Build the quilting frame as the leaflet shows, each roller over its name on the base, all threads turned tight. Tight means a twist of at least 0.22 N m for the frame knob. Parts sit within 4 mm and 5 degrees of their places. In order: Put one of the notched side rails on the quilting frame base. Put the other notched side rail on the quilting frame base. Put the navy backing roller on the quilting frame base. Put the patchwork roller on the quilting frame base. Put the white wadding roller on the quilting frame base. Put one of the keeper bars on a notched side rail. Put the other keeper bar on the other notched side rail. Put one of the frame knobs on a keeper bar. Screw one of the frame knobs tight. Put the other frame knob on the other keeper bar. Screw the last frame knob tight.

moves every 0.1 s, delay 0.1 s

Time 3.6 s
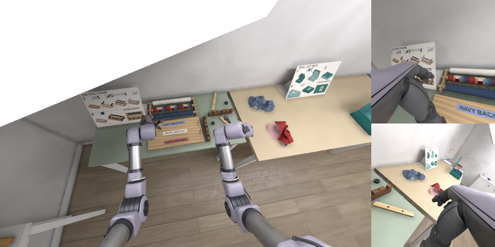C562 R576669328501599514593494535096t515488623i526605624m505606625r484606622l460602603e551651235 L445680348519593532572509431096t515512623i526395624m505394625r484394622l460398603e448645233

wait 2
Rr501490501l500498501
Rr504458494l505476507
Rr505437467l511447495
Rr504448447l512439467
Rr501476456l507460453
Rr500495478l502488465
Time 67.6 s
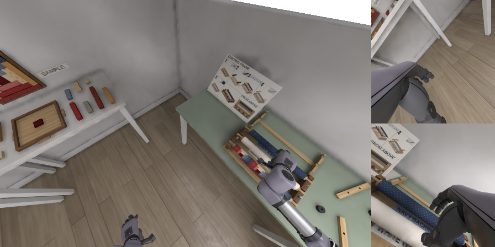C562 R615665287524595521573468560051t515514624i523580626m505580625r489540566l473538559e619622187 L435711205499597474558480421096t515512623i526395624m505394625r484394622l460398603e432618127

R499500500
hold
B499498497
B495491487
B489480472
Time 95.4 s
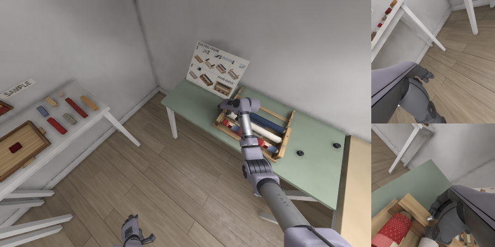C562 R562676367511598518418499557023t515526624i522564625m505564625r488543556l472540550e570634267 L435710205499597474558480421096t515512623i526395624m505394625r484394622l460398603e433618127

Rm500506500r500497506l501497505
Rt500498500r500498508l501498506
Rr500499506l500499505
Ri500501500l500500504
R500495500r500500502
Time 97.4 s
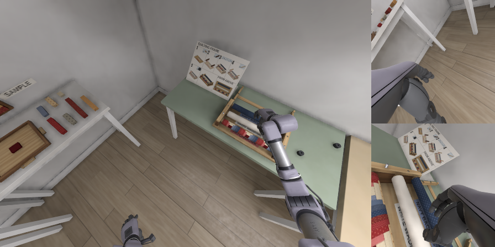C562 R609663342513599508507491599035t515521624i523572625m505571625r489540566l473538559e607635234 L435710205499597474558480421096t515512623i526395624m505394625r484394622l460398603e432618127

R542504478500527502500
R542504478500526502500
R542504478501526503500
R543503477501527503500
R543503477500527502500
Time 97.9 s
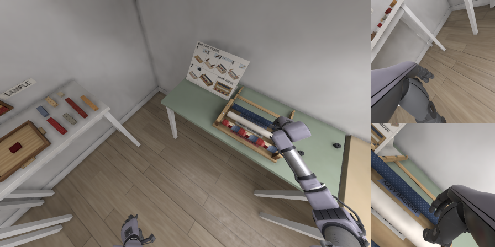C562 R634666328510599503558492581035t515521624i523572625m505571625r489540566l473538559e624622224 L435710205499597474558480421096t515512623i526395624m505394625r484394622l460398603e432618127

R541503478500527502500
R542503478501527503500
R543504478501526503500
R543505477500527502500
R542508477500527502500
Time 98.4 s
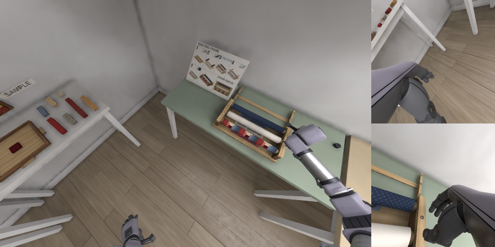C562 R657668316505600500590495543035t515521624i523572625m505571625r489540566l473538559e631611222 L435711205499597474558480421096t515512623i526395624m505394625r484394622l460398603e432618127

R542512477501527503500
R542518478501526503500
R537525480500523502500
R527532485500517501500
R516532490500511500500
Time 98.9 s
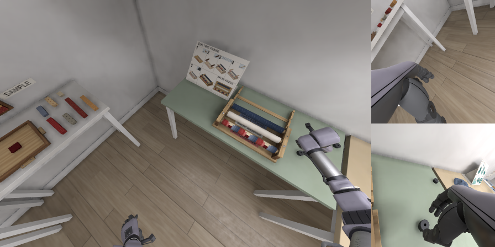C562 R677675305500600500600500501035t515521624i523572625m505572625r489540566l473538559e629613226 L435711205499597474558480421096t515512623i526395624m505394625r484394622l460398603e432618127

R506526495
R501516499500501499500
R500508501
hold
hold
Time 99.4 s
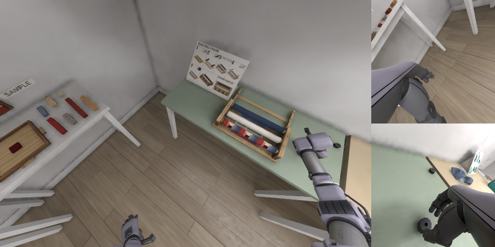C562 R681687303500600500600501490035t515521624i523572625m505572625r489540566l473538559e622622231 L435710205499597474558480421096t515512623i526395624m505394625r484394622l460398603e433618127

hold
hold
hold
R500500499
hold
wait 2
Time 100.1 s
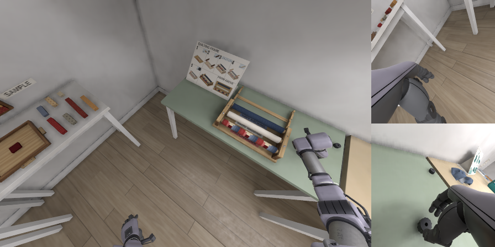C562 R681687302500600500600500491035t515521624i523572625m505572625r489540566l473538559e622622231 L435710205499597474558480421096t515512623i526395624m505394625r484394622l460398603e433618127

R500504500t500498500i500502500m500503500
R500509500499501500500t500495500i501506500m500506500
R499514499t500495500
R499515500
R500513500
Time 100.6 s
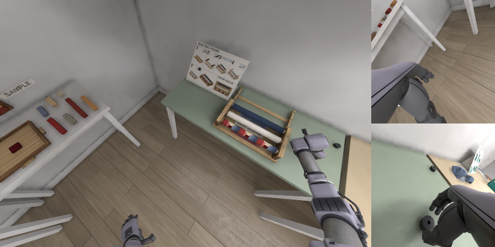C562 R681691302500600499599500490045t515517624i523577625m505577625r489540566l473538559e620624233 L435710205499597474558480421096t515512623i526395624m505394625r484394622l460398603e433618127

R500509500
R500505500
hold
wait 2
Rt500504500i500497500m500497500
Rt500506500i500495500m500496500
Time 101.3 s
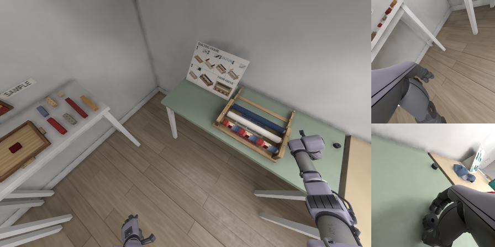C562 R681695302500600499599500490045t515517624i523578625m505577625r489540566l473538559e617626235 L435710205499597474558480421096t515512623i526395624m505394625r484394622l460398603e433618127

Rm500496500
Rt500504500i500495500m500496500
Rt500503500i500495500m500496500
Rt500503500m500496500
Rt500503500i500495500m500496500
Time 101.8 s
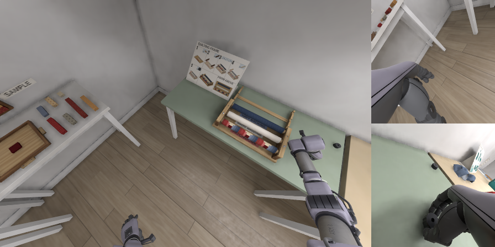C562 R681695302500600499599500490032t515523624i523570625m505571625r489540566l473538559e617626235 L435710205499597474558480421096t515512623i526395624m505394625r484394622l460398603e433618127

Rt500504500i500495500m500496500
Rt500499500i500501500m500496500
Rt501500500i500499500m500501500
Rt501509498i500495499m500497499r500500499
Rt502519496i499490498m500494498r500500497l500500498
Rt501517496i499491498m500493498
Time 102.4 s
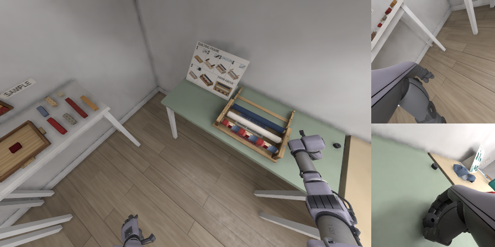C562 R681694302500600499599500490027t515525624i522568626m505567625r489540565l473538559e617626234 L435710205499597474558480421096t515512623i526395624m505394625r484394622l460398603e433618127

Rt501516496i499491498m500493498r500500497l500500497
R500495500i499490497m500492497r500500497
R500486500t501516495l500500498
R499474501500498500500t501517495r500500497l500500498
R495462504500496500500r500501497l500500498
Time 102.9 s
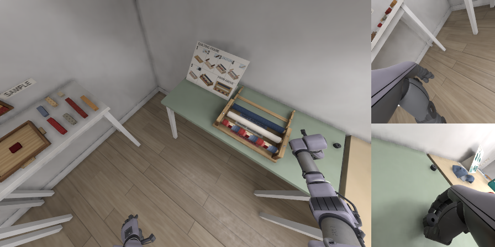C562 R681689302500600500600500491026t514526624i522567625m505567625r489540560l473538555e621623231 L435710205499597474558480421096t515512623i526395624m505394625r484394622l460398603e433618127

R485457509500491500500t502520494i499489497m500491497l500501498
R472457515500483501500t503522494i499488497m500490497r500501498l500501498
R461463520500477501500r500501498l500501498
R455474523499474501500m500490496l500501498
R452484524499473501500r500501499
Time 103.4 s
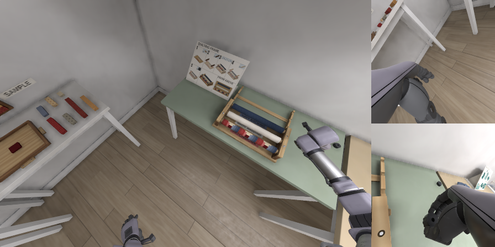C562 R666669311501600499597499522026t515526624i522567625m505567625r488542556l473539552e633608223 L435711205499597474558480421096t515512623i526395624m505394625r484394622l460398603e432618127

R452490525500472501500
R453495524500472501500
R453496525500472501500
R453497525501473501500
R454498525501473501500
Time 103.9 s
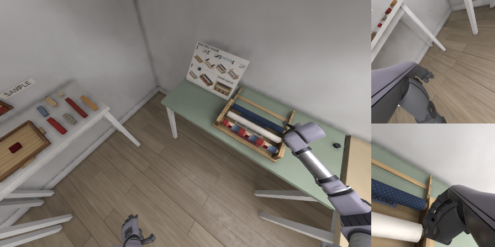C562 R640665324500600499574500567026t515526624i522567625m505567625r488542556l472539551e628617224 L435710205498597474558480421096t515512623i526395624m505394625r484394622l460398603e433618127

R454498524500473501500
R455497524500474500500
R454497524501473500500
R453498524501472501500
R453497524500473501500
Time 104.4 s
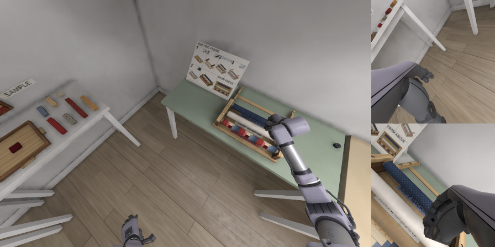C562 R617664335500600500536500593026t515526624i522567625m505567625r488542556l472539551e616628230 L435710205498597474558480421096t515512623i526395624m505394625r484394622l460398603e433618127

R455497524500474500500
R454497525500473500500
R454498524500473500500
R454497523501473500500
R455497523501473500500
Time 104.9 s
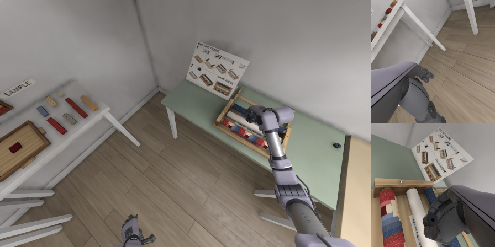C562 R590663350500600500482500598026t515526624i522567625m505567625r488542556l472539551e595637248 L435710205498597474558480421096t515512623i526395624m505394625r484394622l460398603e433618127

R455497523500473500500
R456497524500474500500
R459497522500476500500
R465497518500479500500t501522493l500501499
R472498514500484500500
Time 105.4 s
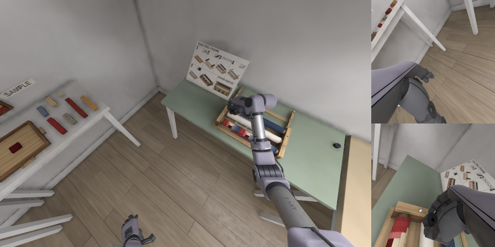C562 R568661361500600500440500580026t515526624i522567625m505567625r488542556l472539551e577633266 L435710205498597474558480421096t515512623i526395624m505394625r484394622l460398603e433618127

R478499511500487500500
R485499507500491501500
R494499503
hold
hold
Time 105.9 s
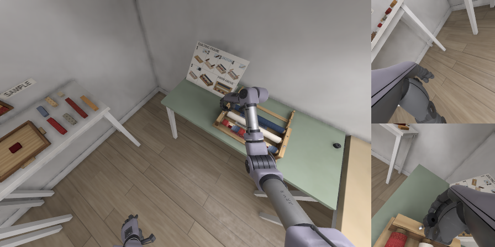C562 R561661365500600500430500571026t514526624i522567625m505567625r488542556l472540550e572630271 L435711205499597474558480421096t515512623i526395624m505394625r484394622l460398603e433618127

R500500500
R500501500
R500504500500500499500
R500506500
R500506500
R501506500501500500500
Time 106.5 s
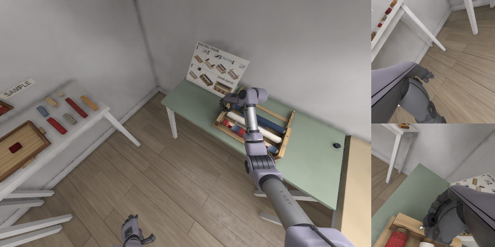C562 R561663365500600500430500571026t514526624i522567625m505567625r488542556l472540550e572630271 L435710205499597474558480421096t515512623i526395624m505394625r484394622l460398603e433618127

R501506500
R500505500
R500505500500500499500t503522493
R500506500
R500506500
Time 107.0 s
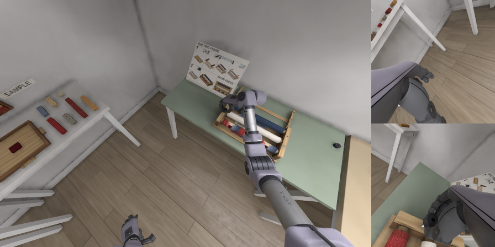C562 R561666365501600501430500571026t514526624i522567625m505567625r488542556l472540550e571631270 L435710205499597474558480421096t515512623i526395624m505394625r484394622l460398603e433618127

R500505500
R500505500
R500505500
R500505500
R500505500
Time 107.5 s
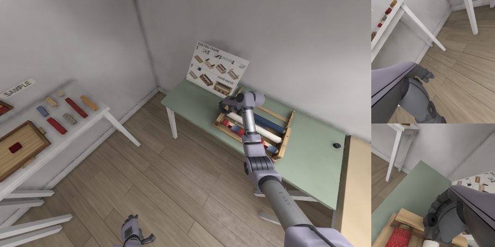C562 R561669365501600501430500571026t514526624i522567625m505567625r488542556l472540550e571631270 L435710205499597474558480421096t515512623i526395624m505394625r484394622l460398603e433618127

R500506500
R500505500
R500505500
R500504500501510500500
R500503500501529500500
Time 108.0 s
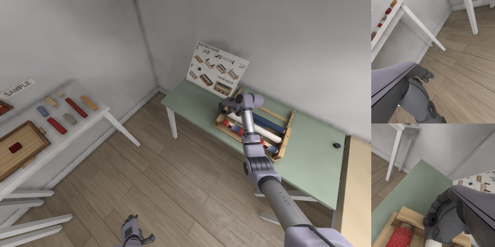C562 R561672365501600501431500572026t514526624i522567625m505567625r488542556l472540550e570633268 L435711205499597474558480421096t515512623i526395624m505394625r484394622l460398603e433618127

R500501500501542500500
R500501500501547500500
R500501500501547500500
R500501500501547500500
R499500500501538500500
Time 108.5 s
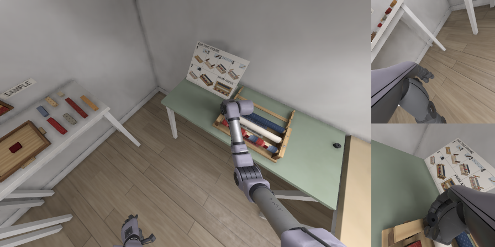C562 R561672365501600501493499600026t514526624i522567625m505567625r488542556l472540550e560639261 L435710205499597474558480421096t515512623i526395624m505394625r484394622l460398603e433618127

R499500500500518500500
hold
Rt504521493i499487496
R500500499500500499500
hold
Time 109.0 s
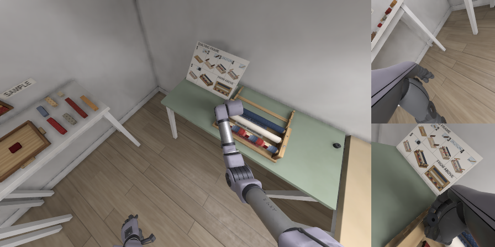C562 R561672365501600501527498596026t514527624i522567625m505567625r488542556l472540550e553639261 L435710205499597474558480421096t515512623i526395624m505394625r484394622l460398603e433618127

hold
Rt502511497i499493498m500494498
R500500500t499500500i500499500m500499500
Rt500499500i500501500m500501500
hold
Rt500500499i500501500m500501500
Rt500499500i500501500m500501500
Rt500495500i500505500m500505500
Rt500493501i501507500m500508500r500498505l500499504
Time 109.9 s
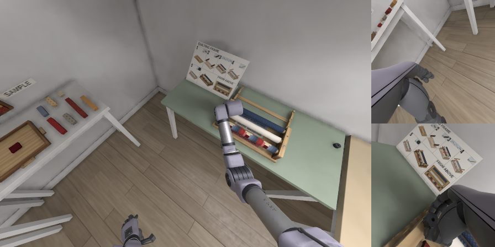C562 R561672365502600501527498596031t514524624i523570626m505570625r488542556l472540550e553639261 L435711205499597474558480421096t515512623i526395624m505394625r484394622l460398603e433618127

Rt500495501i500505500m500506500r500497506l501498506
Rm500502500r500498508l501498506
Rl500499505
Rt501500500r500500504
R501500503l500500502
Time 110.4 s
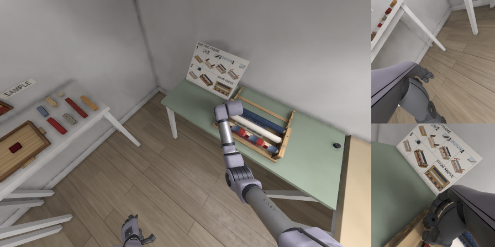C562 R561672365502600501527498596043t514518625i523576626m505576625r489540564l473538558e553639261 L435710205499597474558480421096t515512623i526395624m505394625r484394622l460398603e433618127

R503499507
R500499511500499500500
R493499512500496500500l500500501
R489499514500494501500
R491499517500494501500t501506499
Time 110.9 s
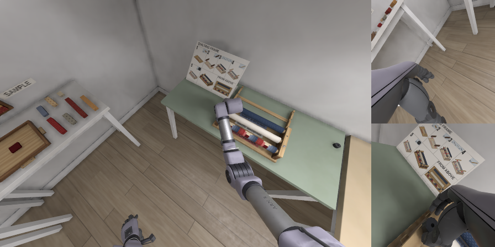C562 R560672368502600501524499597047t514513625i523576626m505576625r489540566l473538559e553637264 L435710205499597474558480421096t515512623i526395624m505394625r484394622l460398603e433618127

R498499518500494500500t501508499
R506499517501494500500t500510499
R512499513501493500500t499509499
R517499507500493500500t497507499
R518500500500493499500
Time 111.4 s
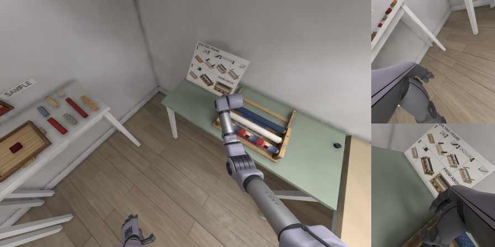C562 R560672377500600501512499599039t519522624i523576626m505576625r489540566l473538560e555631272 L435710205499597474558480421096t515512623i526395624m505394625r484394622l460398603e433618127

R516501492500493499500t495499500
R509502485500493500500t496496501
R503502482499493501500t497493501
R496503482499494501500t499490502
R489503484499494501500t501488502
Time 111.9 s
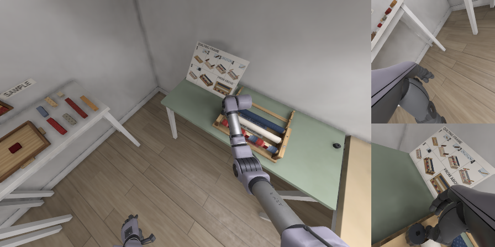C562 R566671372500600501499499600034t512527623i523576626m505576625r489540566l473538560e561635267 L435711205499597474558480421096t515512623i526395624m505394625r484394622l460398603e432618127

R484503488499493501500t503489502
R480501495500494501500t506492501
R480500502500494500500t507497500
R483500508500494500500t505501500
R489499513500494500500t503504500
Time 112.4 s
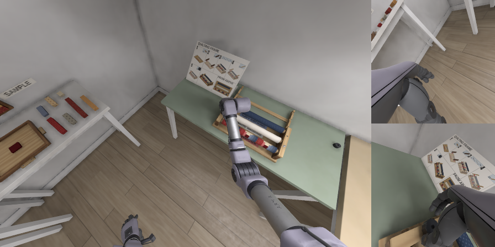C562 R558672369500600500488500599049t515511625i523576626m505576625r489540566l473538560e558636266 L435710205499597474558480421096t515512623i526395624m505394625r484394622l460398603e433618127

R494499516500494500500t501506500
R500499516500493500500t500508500
R507499515501493500500t498509499
R514499510501494500500t496508499
R519499504500494500500t495506499
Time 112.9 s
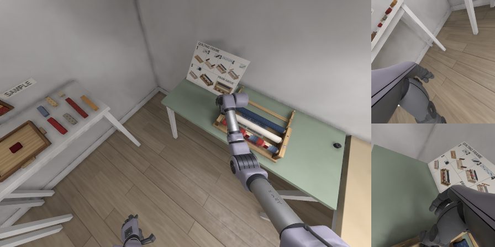C562 R556672376500600500476500597042t521519624i523576626m505576625r489540566l473538560e559629273 L435710205499597474559480421096t515512623i526395624m505394625r484394622l460398603e433618127

R518501495500493499500t493501500
R515502488500493499500t494496501
R509503483500493500500t495492501
R502503481499494500500t497489501
R495504481499494501500t500487501
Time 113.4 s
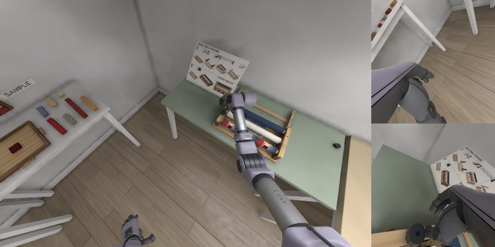C562 R563671373501600501465499594034t512527623i523576626m505576625r489540566l473538560e565632270 L435711205499597474558480421096t515512623i526395624m505394625r484394622l460398603e432618127

R488504483499493501500t503488501
R483502488499493501500t506492501
R480501496500494501500t507497501
R482500503500494500500t506501501
R485500508500494500500t504505500
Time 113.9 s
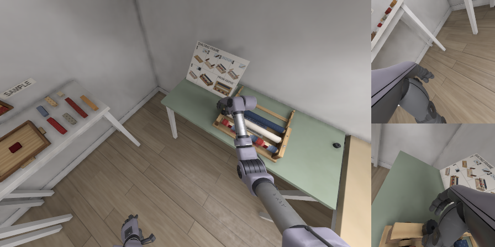C562 R556672367500600500454500589051t514510625i523576626m505576625r489540566l473538560e563634268 L435710205499597474558480421096t515512623i526395624m505394625r484394622l460398603e433618127

R490499513500494500500t503508500
R497500515500494500500t500509500
R504499516500493500500t499508500
R511499513500494500500t496507499
R516499508501494500500
